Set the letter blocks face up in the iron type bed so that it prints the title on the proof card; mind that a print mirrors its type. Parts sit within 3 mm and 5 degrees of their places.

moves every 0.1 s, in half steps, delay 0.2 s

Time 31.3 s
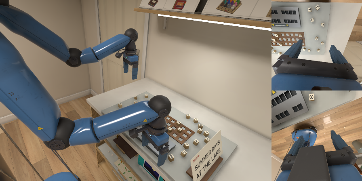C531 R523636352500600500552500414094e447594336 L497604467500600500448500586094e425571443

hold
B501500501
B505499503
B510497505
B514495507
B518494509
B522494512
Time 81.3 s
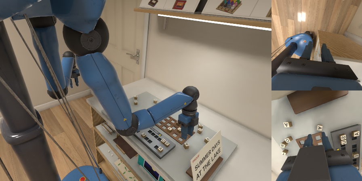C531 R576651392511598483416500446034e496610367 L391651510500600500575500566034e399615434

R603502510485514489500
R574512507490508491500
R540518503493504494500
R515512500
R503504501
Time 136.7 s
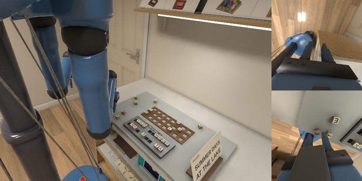C531 R469655443500600500598500480034e470615366 L390651510500600500575500566034e399615434

R500524500
R500516500
hold
hold
R499498498500500500466
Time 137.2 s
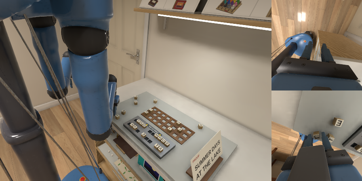C531 R470661443500600501598500480034e470615364 L391651510500600500575500566034e399615434

hold
R500500500
hold
hold
hold
hold
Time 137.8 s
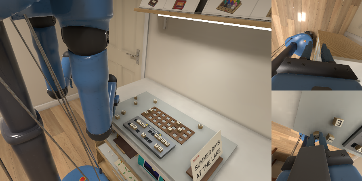C531 R470661443500600501598500480019e470615364 L390651510500600500575500566034e399615434

hold
R500472500
R501446497
R513450488500492500500
R527468476498482501500
R552486453497468499500
R575498435499454498500
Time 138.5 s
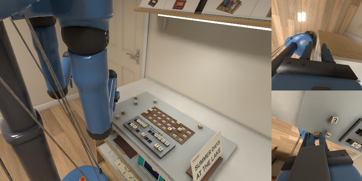C531 R471652442500600501598500482019e470615365 L390651510500600500575500566034e399615434

R586500424502446499500
R590500420499444498500
R589500423499444498500
R583500427499446498500
R573502436498454496500
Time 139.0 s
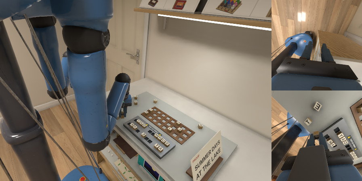C531 R491651425499600501597501525019e469615351 L391651510500600500575500566034e399615434

R562502447498462496500
R547504461499470498500
R531508475499480498500
R517508484499490498500
R508504493499496498500
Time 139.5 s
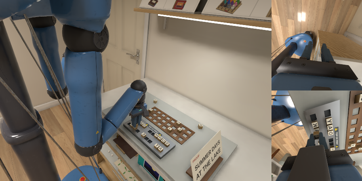C531 R509651408499600500579500561019e463615347 L390651510500600500575500566034e399615434

R504502498
hold
hold
hold
hold
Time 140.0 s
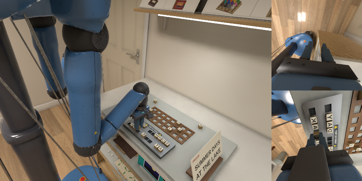C531 R511652406500600500576500565019e463615346 L390651510500600500575500566034e399615434

R498510501
R498520501
R498522501
R500520500
R500516500
R500514500
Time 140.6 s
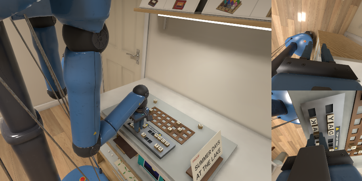C531 R511656406500600500576500565019e462614346 L390651510500600500575500566034e399615434

R500510500
hold
hold
R500500500
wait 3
R500500500500500500515
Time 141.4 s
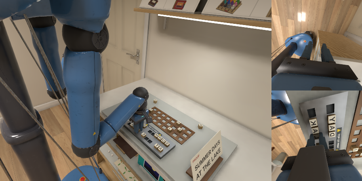C531 R511659406500600500576500565019e462614345 L390651510500600500575500566034e399615434

hold
hold
hold
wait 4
R500480500
R501462502
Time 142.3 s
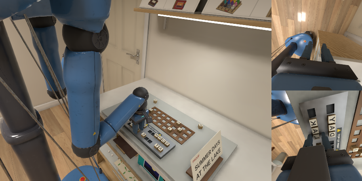C531 R511659406500600500576500565034e462614345 L390651510500600500575500566034e399615434

R500462515500502500500
R497470536500506500500
R497482568501512502500
R496494597501516502500
R496500612500520500500
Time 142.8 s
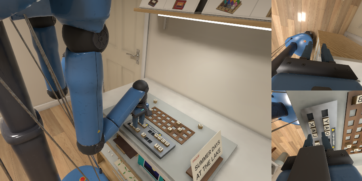C531 R511651412500600500578499563034e465615349 L390651510500600500575500566034e399615434

R496500616500520500500
R494498617500520500500
R494498619501522502500
R494498617503522501500
R496500616502520499500
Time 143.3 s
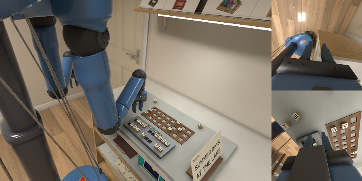C531 R510651444500600499588500547034e477614371 L391651510500600500575500566034e399615434

R496504607502518499500
R496506597503516501500
R497514566503512501500
R498520538502508499500
R500514515
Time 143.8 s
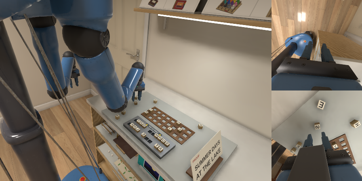C531 R508652473500600500595500531034e483604396 L390651510500600500575500566034e399615434

hold
hold
hold
R502514499500502500500
R504526498
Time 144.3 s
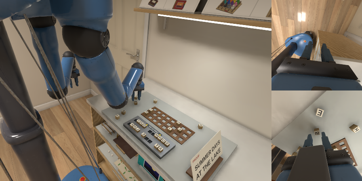C531 R508654476500600500596500528034e484602400 L390651510500600500575500566034e399615434

R502530499
R500528500
R500516500
hold
hold
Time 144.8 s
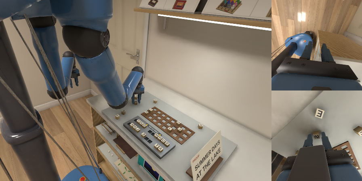C531 R509661476500600500596500527034e484602400 L391651510500600500575500566034e399615434

R499498498498500501466
hold
R500500500
hold
hold
hold
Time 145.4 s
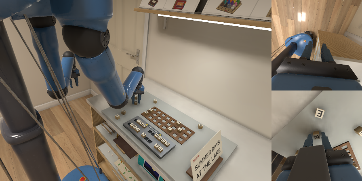C531 R509661476500600500596500527027e484602400 L390651510500600500575500566034e399615434

hold
hold
R500472500
R499446498500502500500
R499450492500514500500
R499468481500530500500
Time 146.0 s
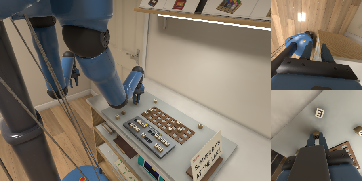C531 R509658476500600500596500527019e484602400 L391651510500600500575500566034e399615434

R501486465500556500500
R500496452500580500500
R499500444500592500500
R500500442498596501500
R500500442499596503500
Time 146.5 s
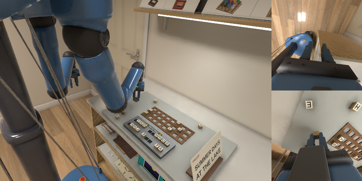C531 R508651469500600500599500485019e483605394 L390651510500600500575500566034e399615434

R498500442500596500500
R497500441500598500500
R500500442498598501500
R500500442498598501500
R498500442500598500500
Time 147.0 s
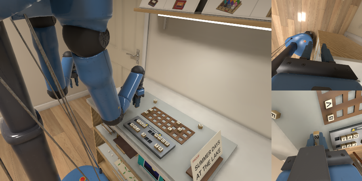C531 R508650452500600501547500412019e480611380 L390651510500600500575500566034e399615434

R499502444500594500500
R500502446498590501500
R500502452498578501500
R499504461500566500500
R499506472500548500500
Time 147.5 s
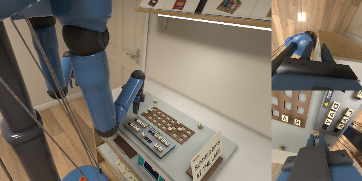C531 R508651437500600500459500409019e475614367 L390651510500600500575500566034e399615434

R501506480500532500500
R500504489500518500500
R498502496500508500500
hold
R500500500
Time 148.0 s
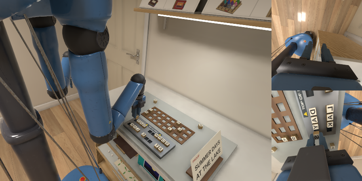C531 R508652429500600500425500433019e473615361 L390651510500600500575500566034e399615434

hold
hold
R500500500
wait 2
R500510500
R500522500
R500522500
R500518500
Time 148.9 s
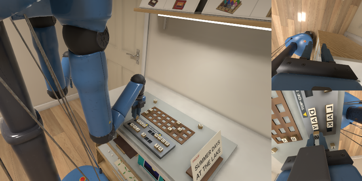C531 R508653429500600500425500434019e473615361 L390651510500600500575500566034e399615434

R500516500
R500516500
R500510500
hold
hold
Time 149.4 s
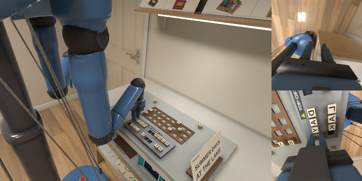C531 R508659429500600500425500434019e472615360 L390651510500600500575500566034e399615434

R500500500500500500515
hold
hold
hold
hold
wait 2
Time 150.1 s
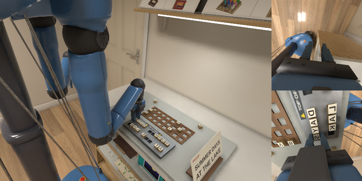C531 R508659429500600500425500434033e472615359 L390651510500600500575500566034e399615434

hold
R500480500
R498462501500498500500
R489462511500494500500
R475470523500490500500
R453482545498482501500
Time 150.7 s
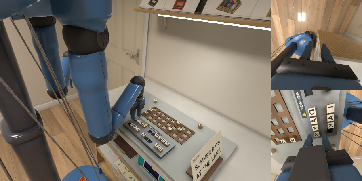C531 R507654430500600500426500433034e472615360 L391651510500600500575500566034e399615434

R435494563498474501500
R430504567500472500500
R436510561502474499500
R455516542500482500500
R473518524501490502500
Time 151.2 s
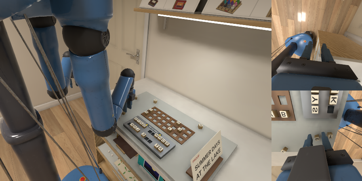C531 R492651444500600500441500419034e474614369 L390651510500600500575500566034e399615434

R489512511
R499504503501498502500
hold
hold
R502514499
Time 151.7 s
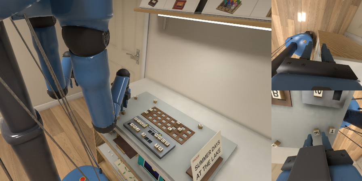C531 R487654449500600500447500415034e473613373 L391651510500600500575500566034e399615434

R504526498502498499500
R501528497
R499526498
R500516500
hold
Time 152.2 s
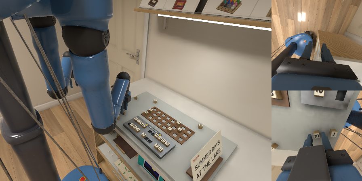C531 R488660449500600500448500415034e473614372 L390651510500600500575500566034e399615434

hold
R500498500500500500466
hold
hold
R500500500
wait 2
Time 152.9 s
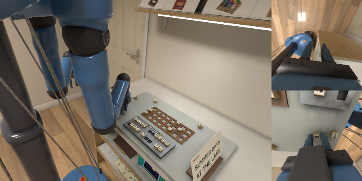C531 R488661449500600500448500415024e473614371 L390651510500600500575500566034e399615434

hold
hold
R500472500
R501446497
R507452484500504500500
R514470464498512501500
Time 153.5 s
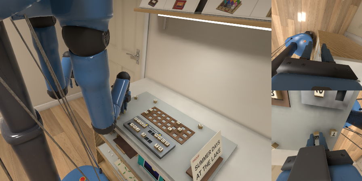C531 R488656449500600501448501415019e473614372 L391651510500600500575500566034e399615434

R525484434498520501500
R535496410499526498500
R535502410499528498500
R528502421500526500500
R522504442498518501500
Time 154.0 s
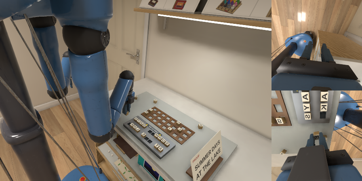C531 R494651433500600500434500425019e472615362 L391651510500600500575500566034e399615434

R516506461497512499500
R509508479
R503506492500504500500
R501502497500502500500
hold
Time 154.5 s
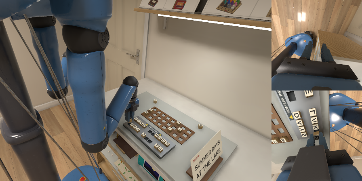C531 R499652421500600500425500434019e468615351 L390651510500600500575500566034e399615434

hold
hold
R500500500
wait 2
R500510500
R500522500
R500522500
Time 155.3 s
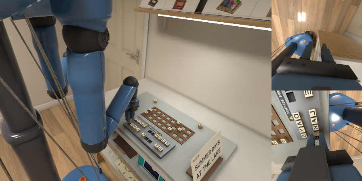C531 R499652421500600500425500434019e468615351 L390651510500600500575500566034e399615434

R499518498
R500516500
R500516500
hold
hold
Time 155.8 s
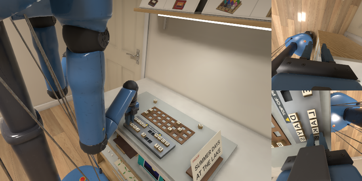C531 R499658421500600500425500434019e467615349 L390651510500600500575500566034e399615434

R500502500500500500515
hold
hold
hold
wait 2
R500498500
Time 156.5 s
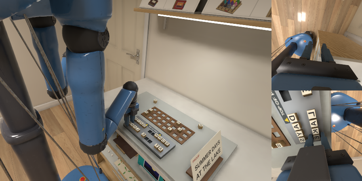C531 R499659421500600500425500434034e467615349 L390651510500600500575500566034e399615434

hold
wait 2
R500480500
R501462502
R502462516500496500500
R504470537500490500500
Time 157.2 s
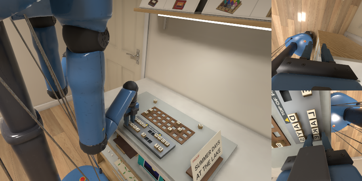C531 R499657421500600500425500434034e467615349 L390651510500600500575500566034e399615434

R508484572500482500500
R512496603500474500500
R514498620500470500500
R516498623500470500500
R516498623500470500500
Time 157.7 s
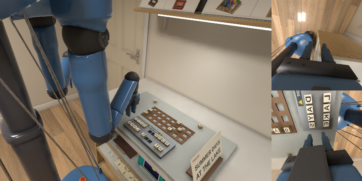C531 R501651436500600500434500425034e473615364 L390651510500600500575500566034e399615434

R516498623502468499500
R514498624503468501500
R515500621503470501500
R514502613502472499500
R511506601502474499500
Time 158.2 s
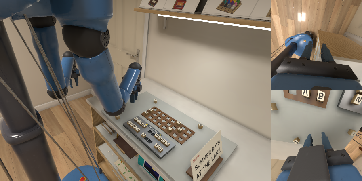C531 R505651471500600499460499409034e482605395 L390651510500600500575500566034e399615434

R510514572502482499500
R505520539502490499500
R502514516
hold
hold
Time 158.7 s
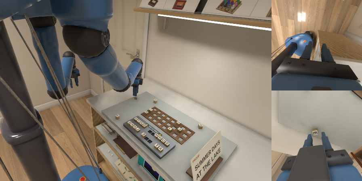C531 R508654494500600499479499402034e487589417 L391651510500600500575500566034e399615434

hold
R502514499500498500500
R502526499
R502530499
R500526500
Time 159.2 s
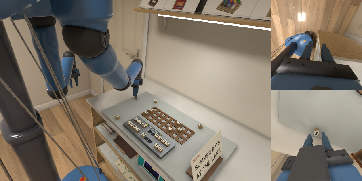C531 R508655494500600500479500402034e487588418 L390651510500600500575500566034e399615434

R500514500
hold
hold
R500500500500500500466
hold
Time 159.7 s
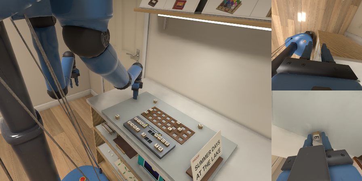C531 R508661494500600500480500402034e487587419 L391651510500600500575500566034e399615434

hold
hold
hold
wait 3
R499470498
R500446496
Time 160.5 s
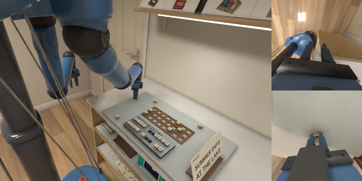C531 R508661494500600500480500402019e487587419 L390651510500600500575500566034e399615434

R504452483500504500500
R509470464500508500500
R518486432500514500500
R525496403498520501500
R528502389498522501500
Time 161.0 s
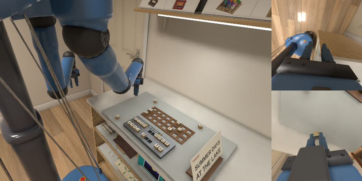C531 R509651490500600500477501403019e486592413 L390651510500600500575500566034e399615434

R530502384498522501500
R530502382498524501500
R529502385498524501500
R530502384498524501500
R530502382497524499500
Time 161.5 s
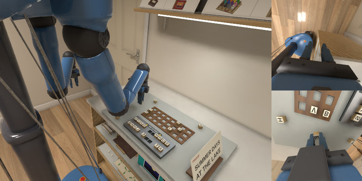C531 R517651461500600501458501409019e485607389 L391651510500600500575500566034e399615434

R530502384497524499500
R530500384498524501500
R529500387500522500500
R528502394499522498500
R524504406497520499500
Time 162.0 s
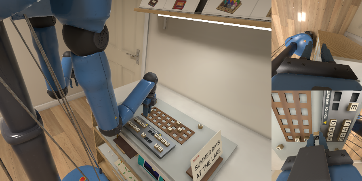C531 R525650429500600501438500421019e479614367 L390651510500600500575500566034e399615434

R520504421497516499500
R515506442497512499500
R512508461498508501500
R506508478
R503506490
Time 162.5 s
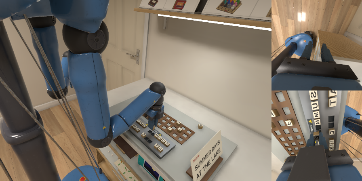C531 R530651406500600500426500433019e471615356 L390651510500600500575500566034e399615434

hold
hold
hold
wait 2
R499510498500502500500
R498520496
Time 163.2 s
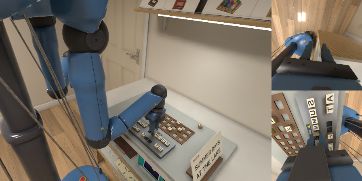C531 R531653403500600500425500434019e471615356 L390651510500600500575500566034e399615434

R499522498
R500520500
R500516500
R500514500
R500508500
